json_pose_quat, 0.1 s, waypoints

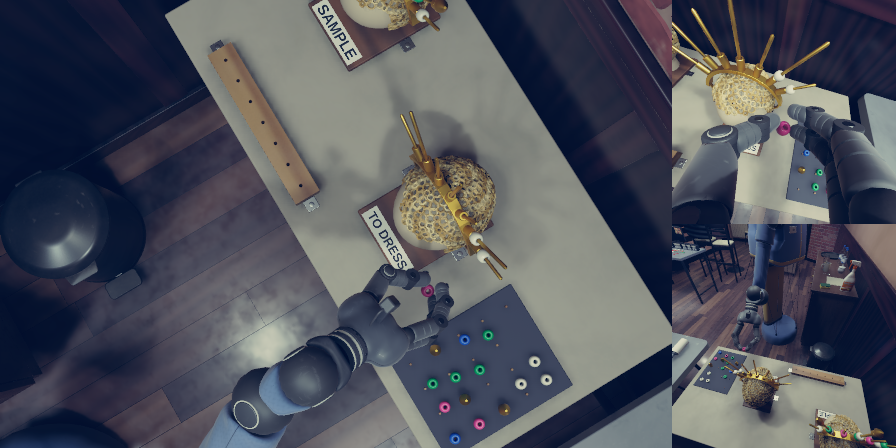R 592 -879 254, 42 -65 -63, -77 -63 14, 10, tips 0 -17 177, 15 14 177, -15 18 178. Base. Camera 575 -757 1520, 9 1 -100, -2 -100 -1
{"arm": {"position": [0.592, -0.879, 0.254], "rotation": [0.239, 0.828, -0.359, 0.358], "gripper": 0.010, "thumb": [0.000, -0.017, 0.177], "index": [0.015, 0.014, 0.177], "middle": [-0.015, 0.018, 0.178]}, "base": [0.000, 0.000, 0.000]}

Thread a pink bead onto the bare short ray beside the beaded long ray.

{"arm": {"position": [0.634, -0.883, 0.315], "rotation": [0.241, 0.831, -0.353, 0.356], "gripper": 0.000, "thumb": [0.000, -0.013, 0.175], "index": [0.015, 0.015, 0.177], "middle": [-0.015, 0.013, 0.177]}, "base": [0.000, 0.000, 0.001]}
